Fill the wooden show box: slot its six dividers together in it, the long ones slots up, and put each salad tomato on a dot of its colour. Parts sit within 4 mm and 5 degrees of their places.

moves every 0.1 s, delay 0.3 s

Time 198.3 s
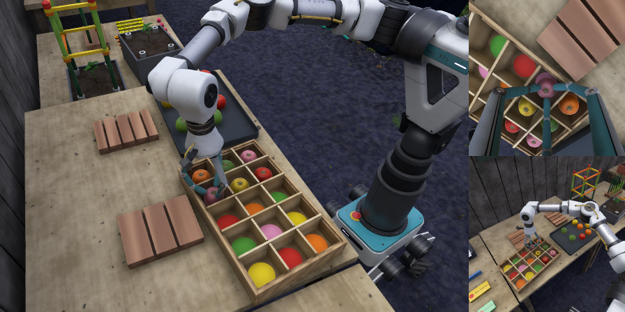C546 R488667386508600498439507579031t500478699i519511699m481511699e514586471

R502498495
R502497497
R502494499
R502492500
hold
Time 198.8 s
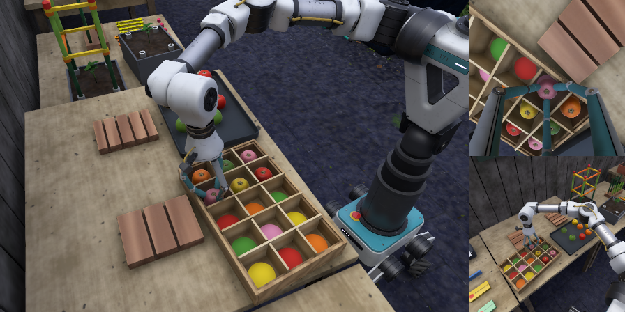C546 R488668384508600498439507579033t500477699i519511699m480511699e515586469

R502495500
hold
hold
hold
R501490501t500494500i505503500m495503500
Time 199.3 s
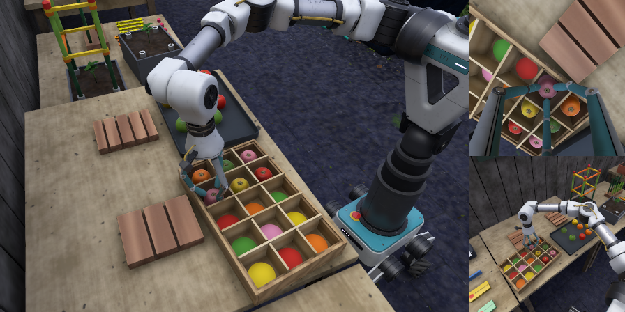C546 R488666384508600498439507579033t500477699i519511699m480511699e515586469

R501481506t500490500i509505500m492505500
R500477522500501501500
R500480542500503501500e499487541
R499486559500504502500
R499492570500505502500
R499496574501505502500
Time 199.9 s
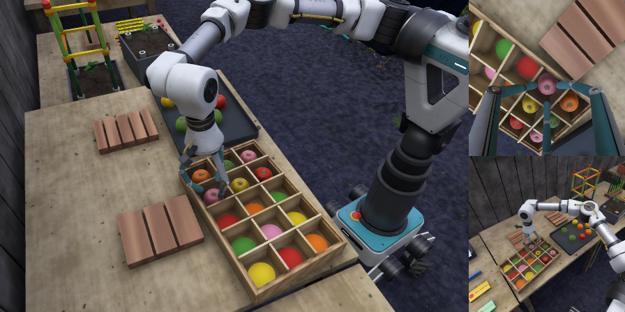C546 R488661387508600498440506580051t500468699i528516699m473516699e515583475

R499498576501505502500
R499498576502505501500
R499498576502505501500
R499498576502505501500e519506564
R500499576501505502500e523509565
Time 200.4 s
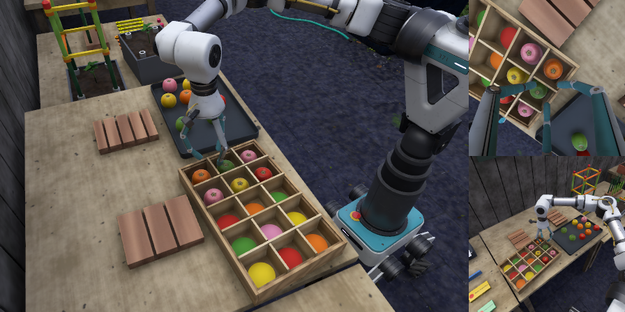C546 R487659415505600498445504583052t500467699i528516699m472516699e517581502

R499499576501505502500e526510563
R499499575501505502500
R499501572501504502500
R500503567501504502500
R500510553501503501500
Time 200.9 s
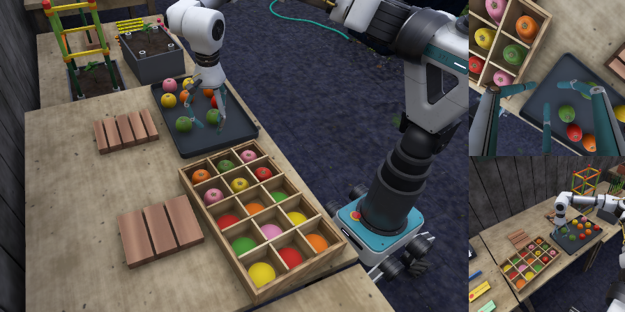C546 R486658445502600498451502587052t500467699i528516699m472516699e527584528

R500517539502503501500
R501520522
R501518510
R502511503
hold
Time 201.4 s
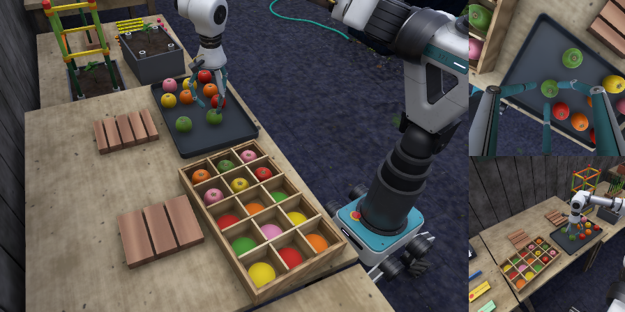C546 R485662468500600499455501589052t500467699i528516699m472516699e536591543

R501501500
hold
hold
R501504499
R502510499
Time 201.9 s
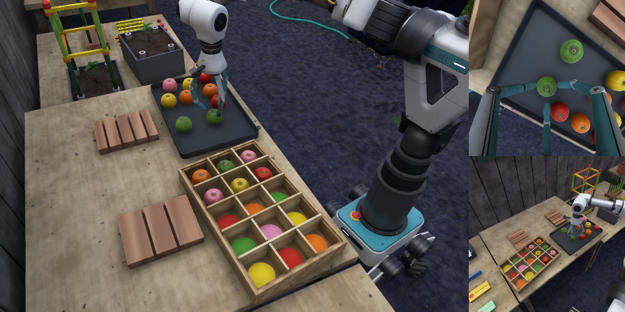C546 R485666469500600500456500590052t500467699i528516699m472516699e536592543

R502513499
R502513500
R502508500
hold
hold
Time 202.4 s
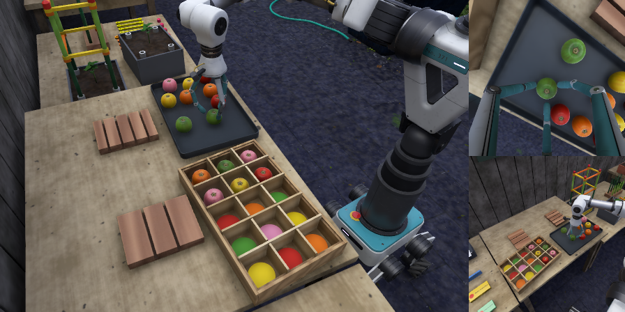C546 R485670469500600500456500590052t500467699i528516699m472516699e536593543

Rt500503500i498499500m502499500
Rt500505500i496498500m504498500
Rt500505500m504498500
Rt500505500i496498500m504497500
Rt500500499i501500500m504497500
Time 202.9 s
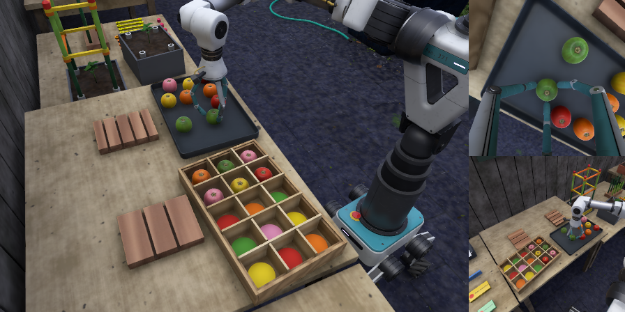C546 R485671469500600500456500590047t500470699i526515699m474515699e536593543

Rt500502499i497498499m503498499
Rt500507499i492495498m508496498
Rt500511498i487493497m511494497
Rm511493497
Ri488493497
hold
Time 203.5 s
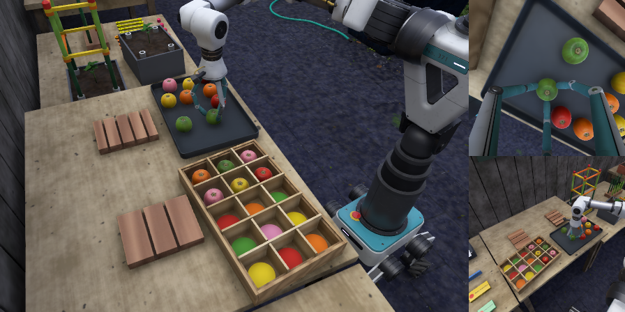C546 R486671469500600500456500590042t500473699i525515699m477514699e536593543

hold
hold
hold
hold
hold
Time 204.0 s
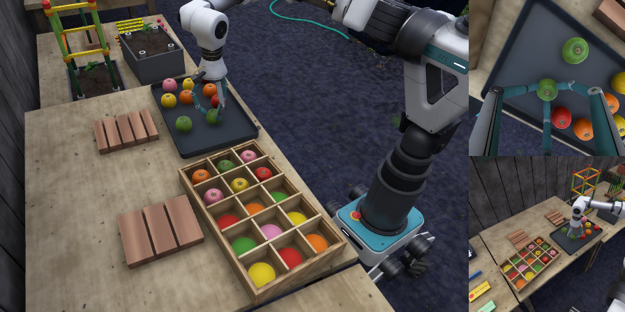C546 R485671469500600500456500590040t500474699i524514699m478513699e536593543

hold
hold
hold
R501490500
R501479499
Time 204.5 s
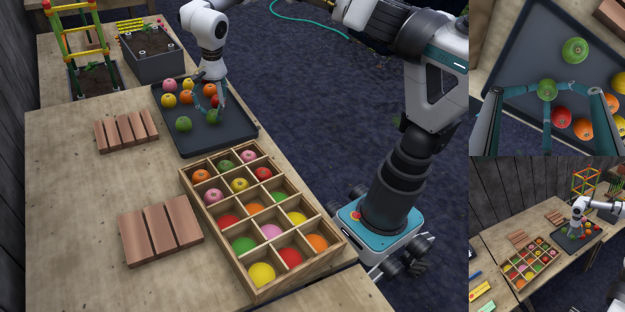C546 R486671469500600500456500590040t500474699i524514699m478513699e536593543

R504463494499501500500t500508498i489492497m512494496e499490499
R508453487t500507499m510496498e498486496
R516455473500502500500t500504500i497498500m503498500e492483487
R525462459500503500500t500505500i496498500m503497500e487482479
R526476456501503500500t500498502i502502503m497501503
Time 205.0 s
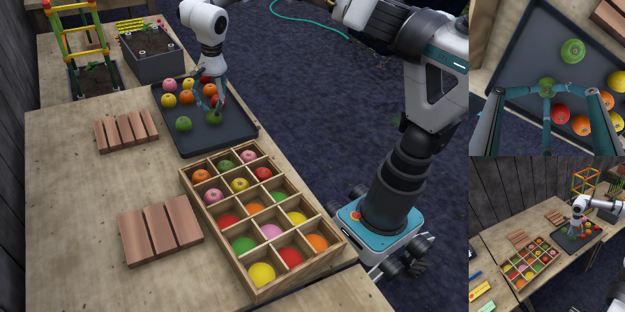C546 R486665469500600500456500590019t500482697i514507696m488507696e536591543

R520487467t500499502i502501503m498501503
Rt500501501i500500502m500500502
Rt500504501i497499501m503498501
Rt500504500i496498500m504498500
Rt500505500i496498500m504497500
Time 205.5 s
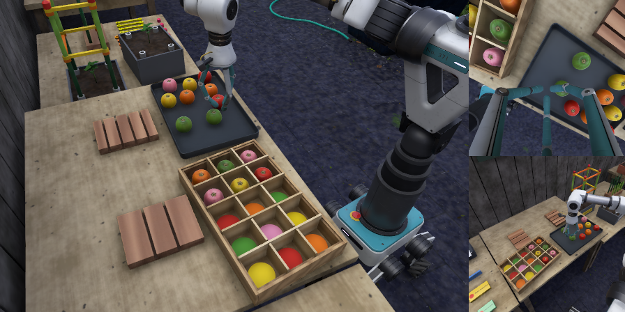C546 R493653455500600501459499591017t500484699i514507699m488507699e531585535

Rt500505500i496497500m505497500
Rt500504500i496498500m504498500
Rt500505500i496498500m504498500
R500499502t500496500i503502500m495503500
R496502509500502500500t500489500i509505500m490506500
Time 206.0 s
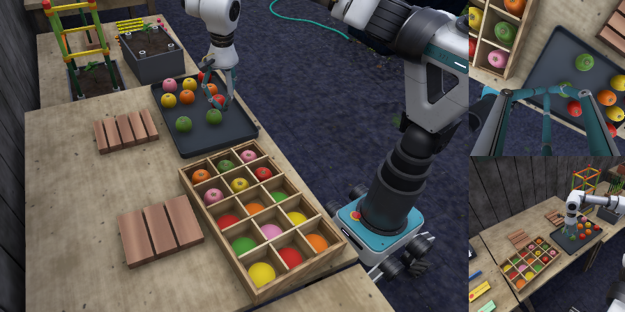C546 R493653455500600500459500591002t500492699i507504699m494503700e531585535

R490506519500504500500t500484500i513508500m486508500
R483512532500506500500t500484500i515509500m485508500
R479517539500507500500t500485500i514508500m486508500
R481524535500507500500
R487527525500506500500
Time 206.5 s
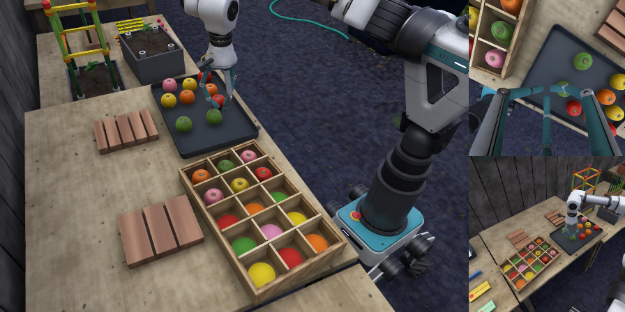C546 R492655458500600500461500592028t500479700i517510700m483510700e533587538

R494525513
R498520506
hold
hold
hold
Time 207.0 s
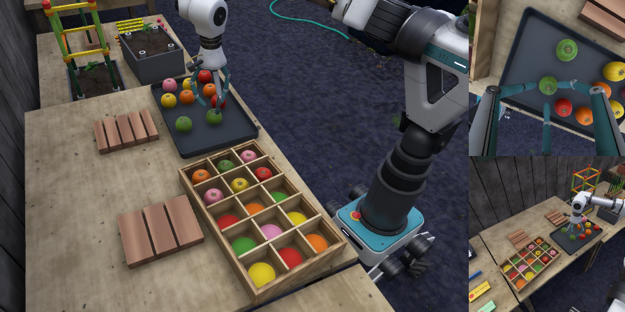C546 R485664469501600500469500595054t500467700i529517700m471517700e536591543

hold
R501505500500500501500
R501511500
R501514500
R501513500
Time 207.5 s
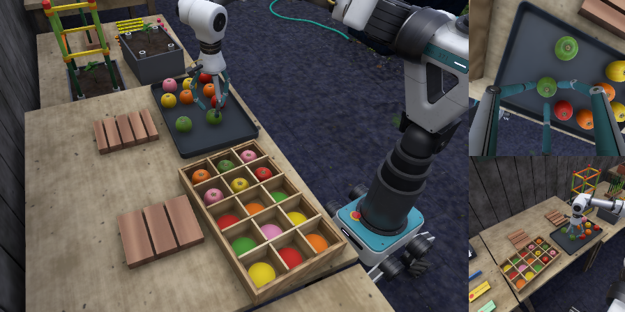C546 R485667469500600500469500595054t500467700i529517700m471517700e536592543

R502509500
hold
hold
Rt500503500i497498500m503498500
Rt500505500i495497500m505497500
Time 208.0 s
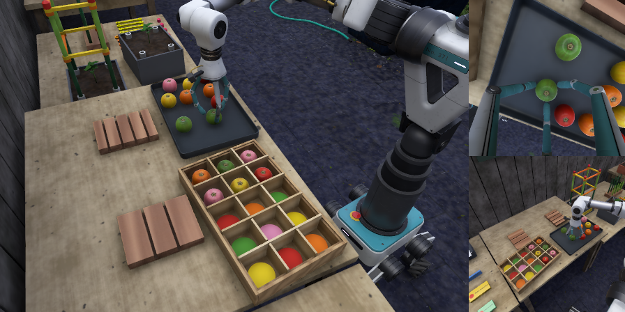C546 R485672469500600500469500595054t500467700i529517700m471517700e536593543

Rt500506500m505497500
Rt500506500i495497500m505497500
Rt500502499i497498499m504498499
Rt500506498i491494497m509495497
Rt500510497i486492495m514492495
Ri487493496
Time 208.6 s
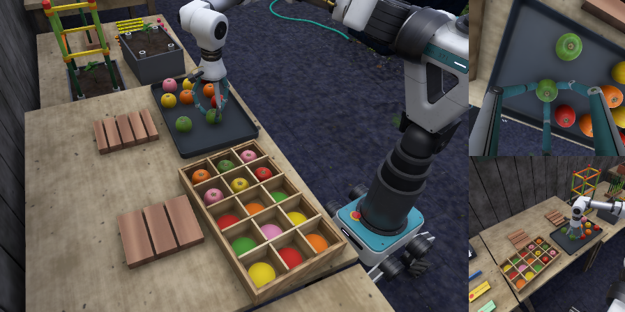C546 R485672469500600500469500595044t500472700i525515700m475514700e536593543

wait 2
R501489499
R502478499e500494500
R504463495e499489498
R508453488
R516454474
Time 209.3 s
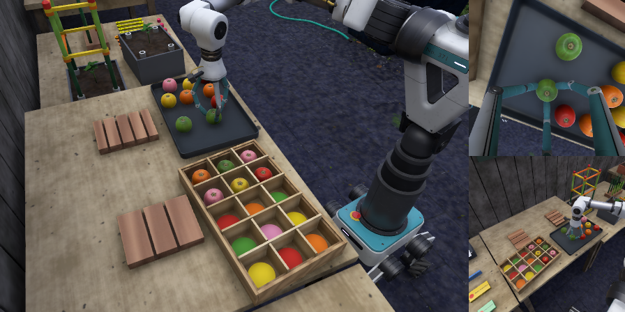C546 R485671469500600500469500595042t500472699i524514699m477513699e536593543

R524461459500501500500
R531474447
R536485439500502500500e480484466
R538493435e479482462
R540497433
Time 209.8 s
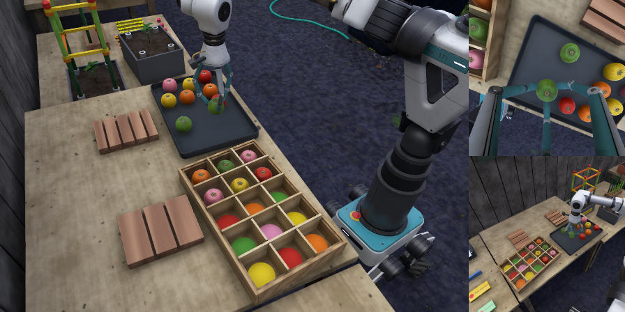C546 R490656461500600500469500595042t500472699i524514699m477513699e532587538

R540498433500501500500
R540498433
R540498433499502500500e482486446
R540499433e484486444
R540499434e487487441
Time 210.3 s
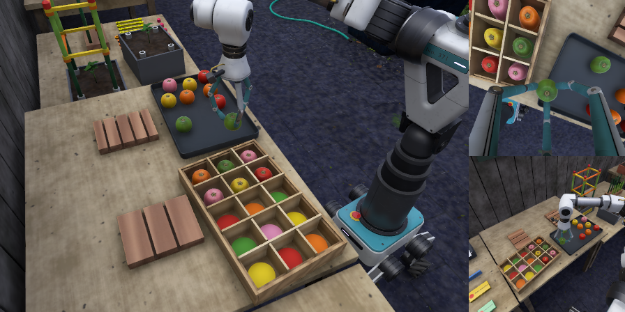C546 R504653435499600500471499596042t500472699i524514699m477513699e523579519

R540499434499501499500e488489439
R539499434500502499500e492490435
R539501435
R536506441
R531513450499501500500
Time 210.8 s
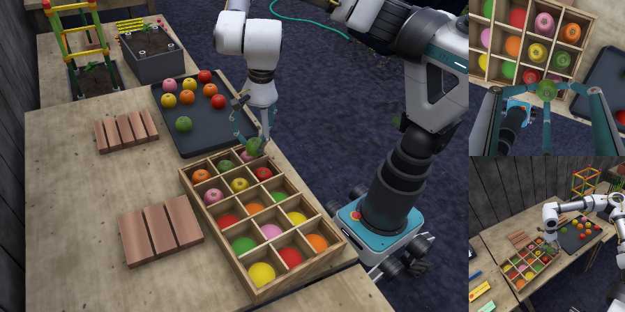C546 R518653409499600500473500596042t500472699i524514699m477513699e518573495

R521523465
R512530480
R506529492
R503523498
R502514500
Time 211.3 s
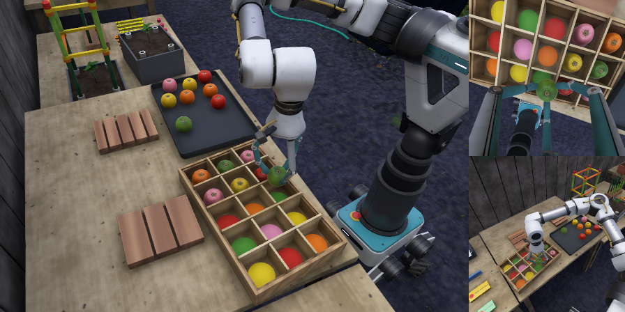C546 R530658389500600500474500597042t500472699i524514699m477513699e517575475

hold
R501503500
Rt500507499i490495498m509495498
Rt500502499i497498499m503498499
Rt500499500i501500500m499500500
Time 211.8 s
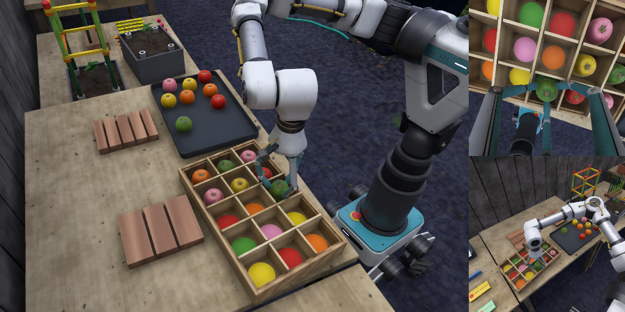C546 R531666388500600499474500597042t500472699i524514699m477513699e516578474

R502497500t500499500i501501500m499501500
R502496500t500498500i502501500m498502500
Rt500498500i502502500m497502500
R501497499t500498500i502501500
Rt500498500
